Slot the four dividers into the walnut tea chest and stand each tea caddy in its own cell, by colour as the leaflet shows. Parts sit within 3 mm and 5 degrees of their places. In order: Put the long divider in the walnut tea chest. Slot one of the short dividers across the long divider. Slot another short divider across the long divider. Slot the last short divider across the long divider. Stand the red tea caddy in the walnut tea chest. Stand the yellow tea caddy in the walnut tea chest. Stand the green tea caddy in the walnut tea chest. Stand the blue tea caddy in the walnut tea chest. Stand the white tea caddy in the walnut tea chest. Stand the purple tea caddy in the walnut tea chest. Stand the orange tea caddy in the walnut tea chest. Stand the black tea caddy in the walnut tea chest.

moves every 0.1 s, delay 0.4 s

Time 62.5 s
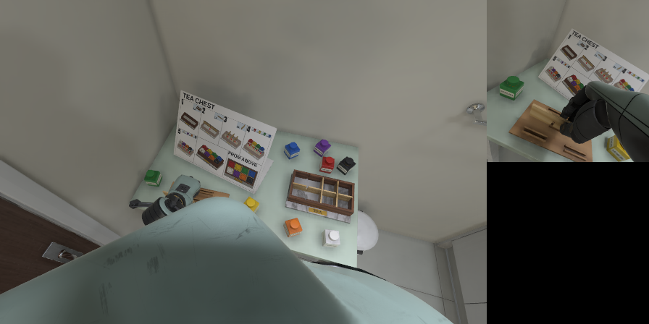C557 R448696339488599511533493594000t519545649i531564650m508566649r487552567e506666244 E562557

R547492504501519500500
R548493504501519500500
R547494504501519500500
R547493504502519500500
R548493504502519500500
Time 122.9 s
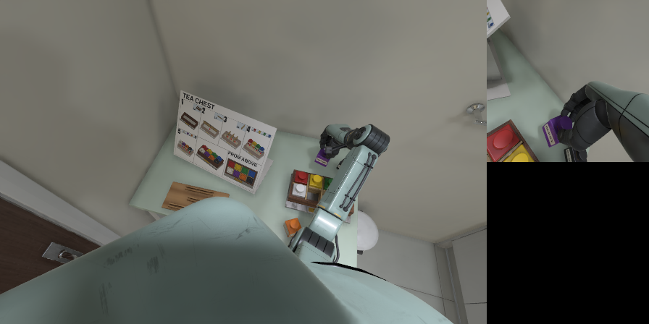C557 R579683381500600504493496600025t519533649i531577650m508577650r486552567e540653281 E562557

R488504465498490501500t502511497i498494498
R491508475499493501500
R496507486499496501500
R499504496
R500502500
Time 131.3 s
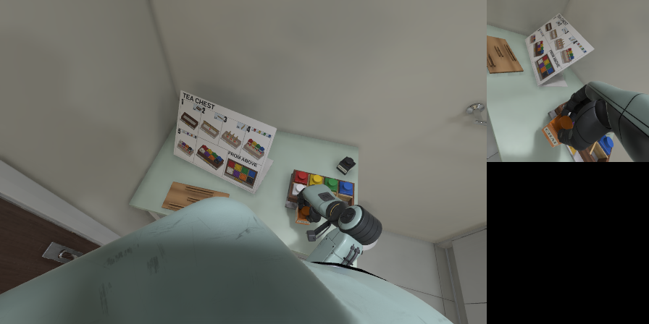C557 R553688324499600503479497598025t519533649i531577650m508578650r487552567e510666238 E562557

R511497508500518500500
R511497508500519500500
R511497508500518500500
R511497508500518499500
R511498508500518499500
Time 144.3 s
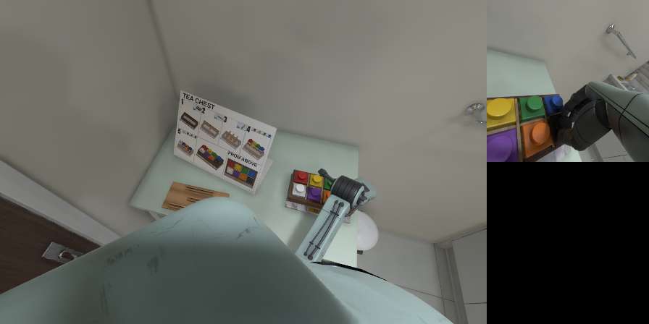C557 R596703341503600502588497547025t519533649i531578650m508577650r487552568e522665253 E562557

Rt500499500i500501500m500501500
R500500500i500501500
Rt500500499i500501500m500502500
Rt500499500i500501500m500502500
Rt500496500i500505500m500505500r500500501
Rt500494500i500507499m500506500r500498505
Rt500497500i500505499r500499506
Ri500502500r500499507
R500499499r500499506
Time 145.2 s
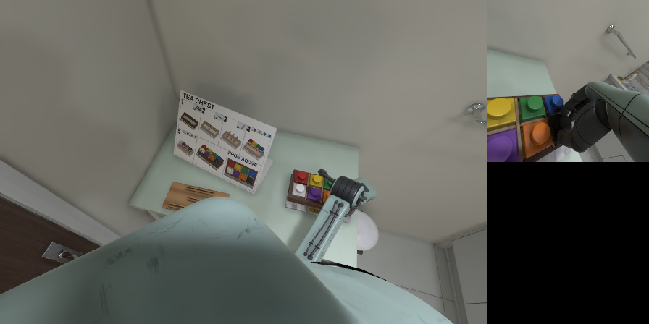C557 R596703341503600502588497547030t519531648i531580651m508579650r487552568e521665253 E562557

R500492499r500498505
R500483500
R499472500
R498467499t500499500i500501500m500502500
R492466494t500495500i500505500m500505500
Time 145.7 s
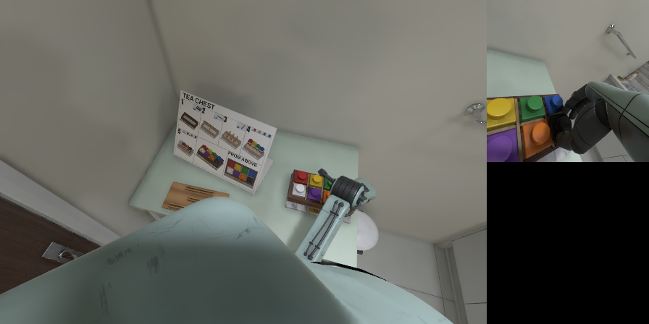C557 R596702341503600502588497547040t519526649i531586650m508585650r487549577e522665253 E562557

R485468487t500494500i500506500m500506500
R478476480
R474484477
R478491480
R485495486
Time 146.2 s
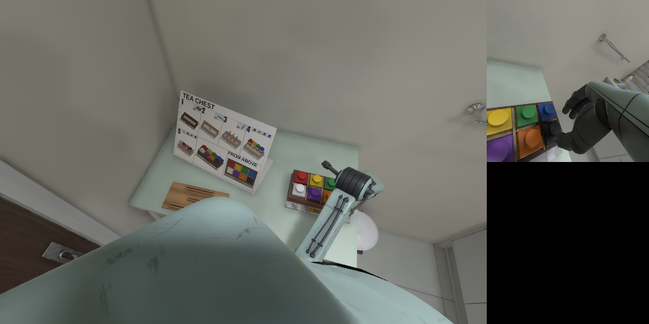C557 R595688340503600503588496547043t519525649i531588650m508587650r487548579e523664255 E562557

R492498493
hold
hold
hold
hold
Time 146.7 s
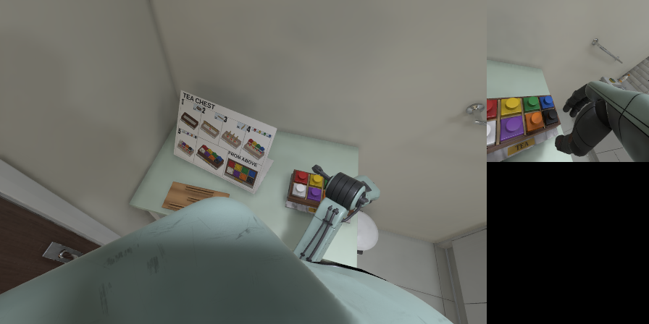C557 R584680330503600503588496547052t519521649i531592650m508591650r487548579e517666248 E562557

hold
hold
hold
hold
hold
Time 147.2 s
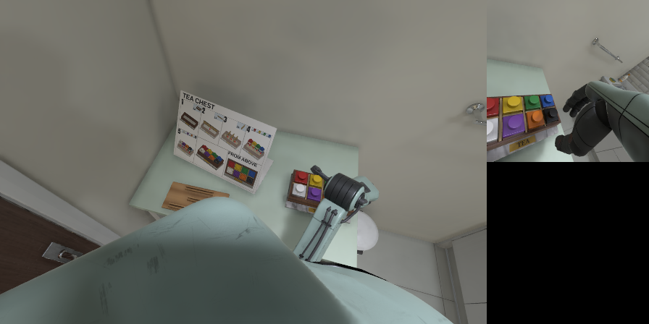C557 R583679330503600502588496547052t519521649i531592650m508591650r487548579e517666247 E562557

R500500500
hold
hold
hold
hold
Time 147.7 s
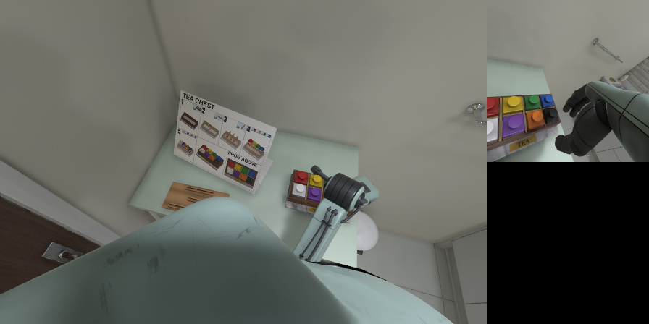C557 R583679330503600502588497547052t519521649i531592650m508591650r487548579e517666247 E562557

done
